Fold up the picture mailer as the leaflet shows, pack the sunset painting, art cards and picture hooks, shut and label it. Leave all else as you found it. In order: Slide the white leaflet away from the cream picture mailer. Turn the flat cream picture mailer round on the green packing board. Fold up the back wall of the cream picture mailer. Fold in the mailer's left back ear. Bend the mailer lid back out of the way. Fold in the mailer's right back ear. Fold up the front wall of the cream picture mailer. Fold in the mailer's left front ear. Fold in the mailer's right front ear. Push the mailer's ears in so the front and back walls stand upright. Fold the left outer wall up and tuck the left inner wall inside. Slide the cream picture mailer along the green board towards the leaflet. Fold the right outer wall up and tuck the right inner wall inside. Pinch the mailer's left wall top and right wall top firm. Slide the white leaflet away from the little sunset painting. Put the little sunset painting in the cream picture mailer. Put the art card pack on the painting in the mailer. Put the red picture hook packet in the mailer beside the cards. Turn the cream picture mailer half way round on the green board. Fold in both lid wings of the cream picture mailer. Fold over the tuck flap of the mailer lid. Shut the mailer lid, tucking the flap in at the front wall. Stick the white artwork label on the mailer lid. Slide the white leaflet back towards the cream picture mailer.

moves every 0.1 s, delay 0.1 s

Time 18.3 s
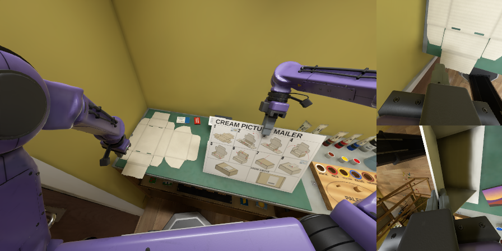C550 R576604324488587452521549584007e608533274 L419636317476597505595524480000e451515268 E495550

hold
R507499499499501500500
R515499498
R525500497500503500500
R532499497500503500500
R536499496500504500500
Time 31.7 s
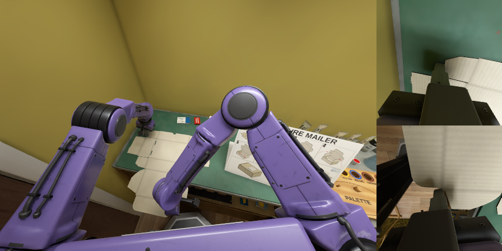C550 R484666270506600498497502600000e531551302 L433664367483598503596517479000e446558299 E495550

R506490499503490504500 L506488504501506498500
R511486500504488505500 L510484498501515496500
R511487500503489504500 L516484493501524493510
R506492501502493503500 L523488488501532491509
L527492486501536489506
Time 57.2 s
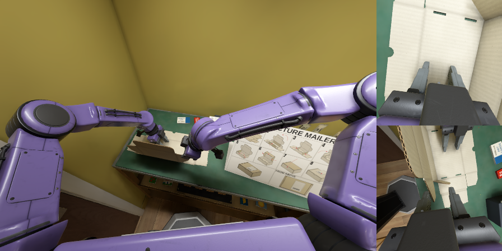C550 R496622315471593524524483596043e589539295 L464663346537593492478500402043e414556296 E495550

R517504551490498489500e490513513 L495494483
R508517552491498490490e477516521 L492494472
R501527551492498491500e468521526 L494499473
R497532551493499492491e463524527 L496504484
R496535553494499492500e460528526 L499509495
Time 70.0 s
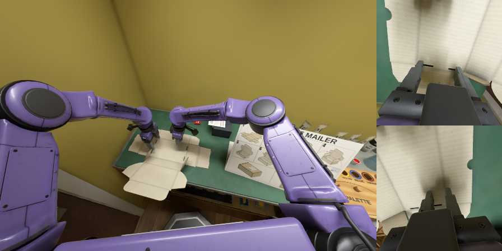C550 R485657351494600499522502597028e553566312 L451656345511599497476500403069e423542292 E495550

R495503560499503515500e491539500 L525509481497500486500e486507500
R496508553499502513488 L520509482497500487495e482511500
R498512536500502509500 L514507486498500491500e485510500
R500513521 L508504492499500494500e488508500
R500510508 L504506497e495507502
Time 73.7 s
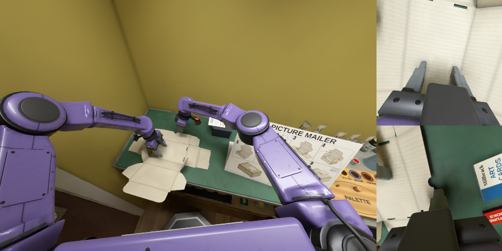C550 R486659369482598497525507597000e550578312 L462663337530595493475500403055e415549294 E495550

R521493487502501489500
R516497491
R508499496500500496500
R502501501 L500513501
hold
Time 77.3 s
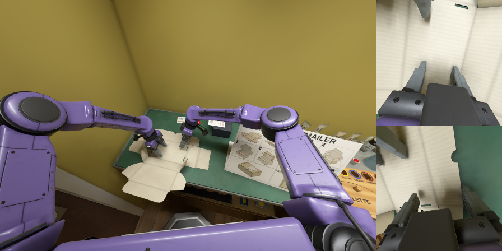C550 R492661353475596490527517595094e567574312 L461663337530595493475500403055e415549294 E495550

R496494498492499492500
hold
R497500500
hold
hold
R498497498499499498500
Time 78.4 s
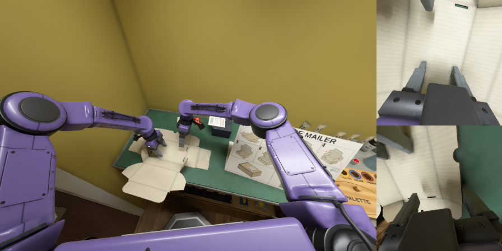C550 R492656351492598482525520595091e558571313 L461663337530595493475500403055e415549294 E495550

R500495487508500496500
R498498486509500497494
R496501484509500497500e503483497
R495503482509500497493e501485497
R494504480506500498500
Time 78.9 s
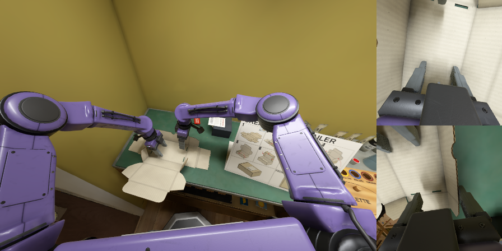C550 R492653345498600494525506597079e559562312 L461663337530595493475500403055e415549294 E495550

R493504479
R493507478
R493509478
R494508484499500500500
R497505493499500500497
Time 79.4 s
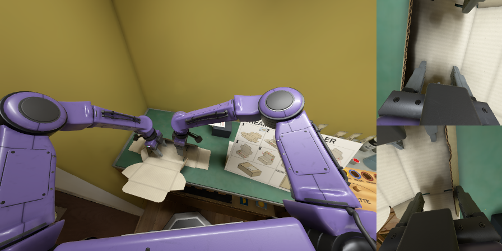C550 R490654335500600501525499597073e558558311 L461663337530595493476500403055e415549294 E495550

R505501508
R514498522498500500493
R528499538498500500500e521510502
R538503546498500500486e526514502
R543507537e529513501
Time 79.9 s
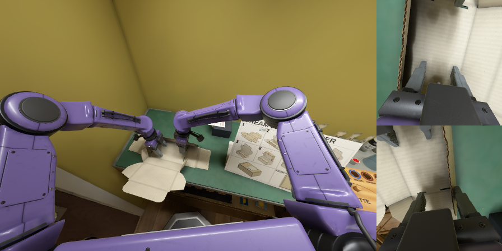C550 R494654340500600501525499597064e561558311 L462663338530595493475500403055e415549295 E495550

R540509523
R526507510
R512505505
hold
hold
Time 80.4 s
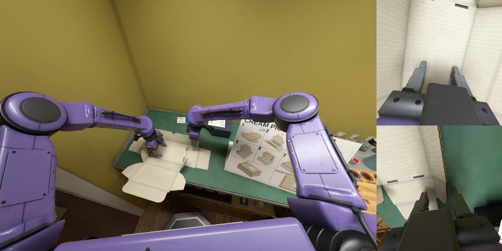C550 R508656349500600500525500597050e570561311 L461663338530595493475500403055e415549295 E495550

R513504505
R522507504500500500496
R514506489
R493503471500500500495e504491497
R475499466e490491500
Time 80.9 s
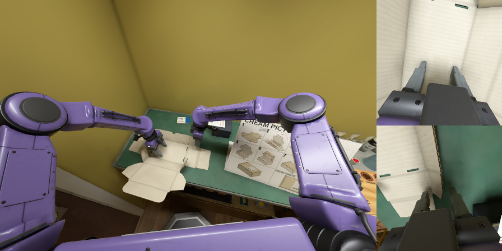C550 R513657349500600500525500597046e574561310 L461663338530595493475500403055e415549295 E495550

R468497472e482494502
R467497481
R468499486
R470500492
R471501499
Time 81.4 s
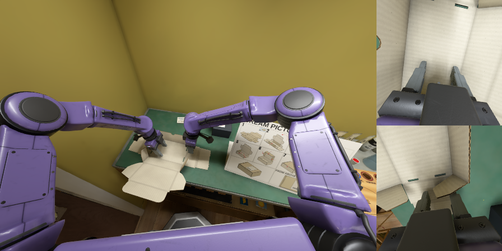C550 R502655336500600501525499597044e568557310 L461663338530595493475500403055e415549295 E495550

R475503508
R480505514
R486506518
R491507516e492513503
R497505508
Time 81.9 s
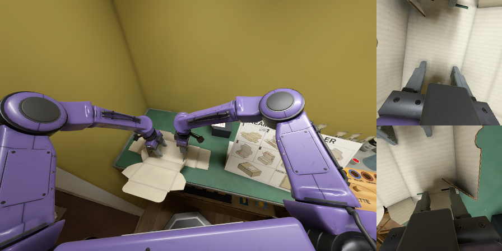C550 R492656338500600500525500597044e559559311 L461663338530595493475500403055e415549294 E495550

R502502498
R504500486
R503501480500500500503
R495505483
R487509491499500500508 L500511501
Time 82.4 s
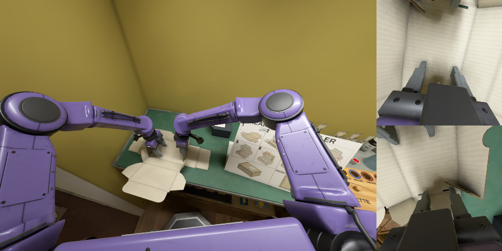C550 R492657335500600501525500597044e560559311 L461663338530595493475500403055e415549295 E495550

R482511503 L503503502
R482511512499500500504 L503493504500500500497
R487509514 L491482514500501502500
R493506509 L476472525501501505486
R497509503e495511502 L464465534503500510500
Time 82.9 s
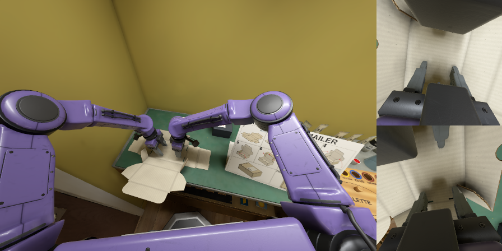C550 R487660334500600499525501597055e554561310 L462661337529595492475500403052e416547292 E495550

R499514500e497512502 L461464540505500514483
R499518500e496514502 L466473550507500515500
R501516501 L474484560508500513490
R501511501 L480494566509499510500
L483499567509499508488
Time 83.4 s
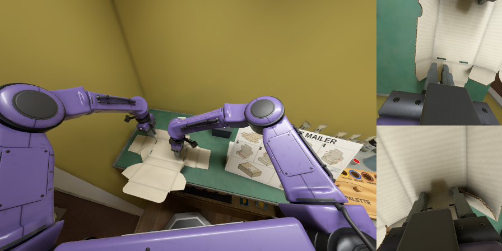C550 R485664336500600500525500597055e553565312 L447648357512599499475503403012e420544293 E495550

L487502555508499506500
L492502539506500505500
L497502521
hold
hold
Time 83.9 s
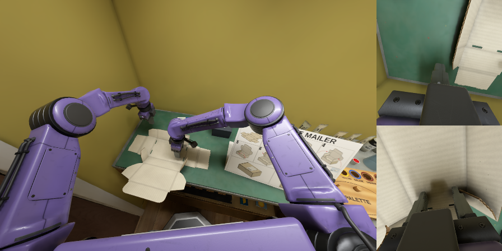C550 R485664336500600500525500597055e552565312 L441647377503600509475510404000e426556299 E495550

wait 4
L499502502
hold
L499503502
hold
hold
hold
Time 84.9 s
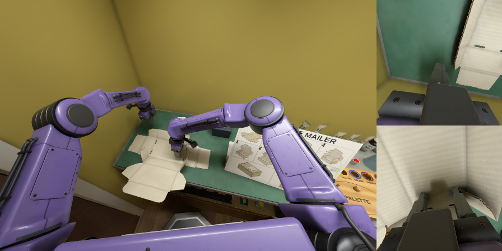C550 R485664336500600500525500597055e552566312 L441648378502599510475510404000e427556299 E495550

L498520501501500499500
L497536497501499499500
L496535479
L499518462499499501500
L505502455496500501500
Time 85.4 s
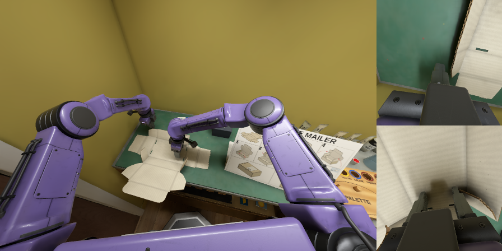C550 R485664336500600500525500597055e552565312 L440657374503599511476511404000e426559299 E495550

L512498457493500502500
L516500463491500502500
L519501469491500502500
L520502474493500502500
L521501480
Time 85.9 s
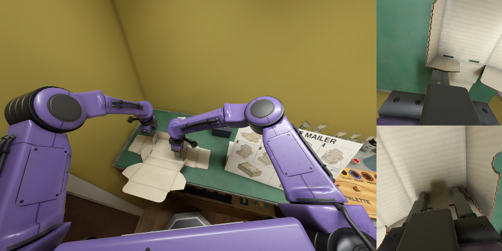C550 R485664336500600500525500597055e552565312 L446655357500600502476502403000e427546296 E495550

L523503490
L522504501
L519506508
L513505510
L497497505
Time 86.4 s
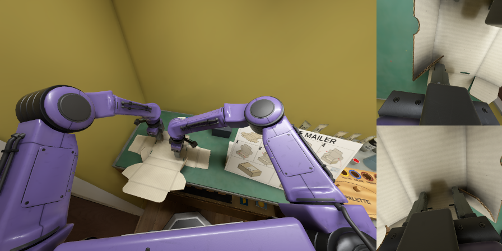C550 R485664336500600500525500597055e552566312 L455656354499600500476500403000e433545296 E495550

L480486499500500499510
L470471491501500499506
L470463483503500499532
L475467470505500499500
L481478459507500498540
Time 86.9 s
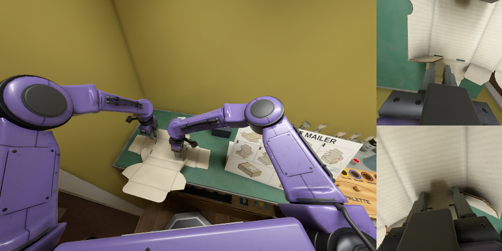C550 R485664336500600500525500597055e553566312 L447647351501600503476503403035e427538292 E495550

L486490460506500498540
L491497471505500498534
L495506486504500499500
L498513497505500499500
L502515510504500499500
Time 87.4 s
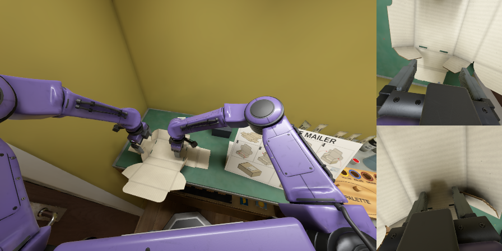C550 R485664336500600500525500597055e553566312 L442643337503599512476513404094e422525280 E495550

L505511521
L507508531
L509510535498500500500
L507512527495500501500
L504513514492500501500
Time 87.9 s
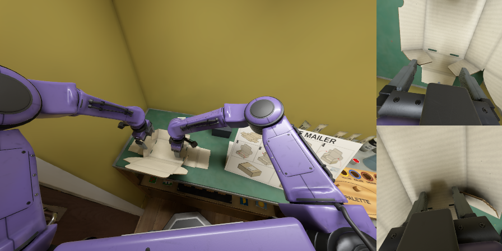C550 R485664336500600500525500597055e552566312 L444646347503599513476513404094e424529285 E495550

L500511500492500501500
L498511493492500501492
L498512492494500501500
L499514495495500500472
L499516496
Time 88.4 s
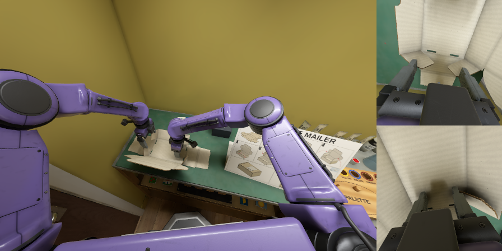C550 R485664336500600500525500597055e552566312 L444648347500600503475503403094e424535289 E495550

L500518498497500500460
L500520498497500500460
L500517501498500500474
L500515501
hold
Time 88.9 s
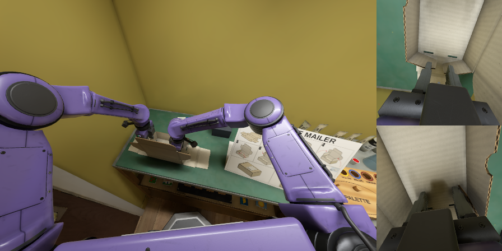C550 R485664336500600500525500597055e552566312 L444651346499600501475501403034e425536290 E495550

hold
R501499500498500500500
R501487499497500500500
R500475498496499501500
R501466499496499501500e511483498
R508463498e518481497
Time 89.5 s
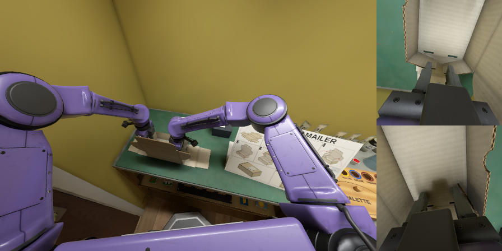C550 R486660335499600498525502597055e554563312 L443651346499600501475501403033e425536290 E495550

R518464497498500500500
R533474494
R545487491
R551501490e546491492
R547511490
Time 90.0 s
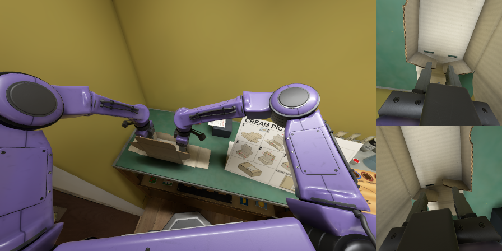C550 R495647332498600496524504597055e566554310 L444651346499600501475501403033e425536290 E495550

R532525494
R511536499
R481531507e476521510
R457518513499500499503e459519511
R451506514e457516509
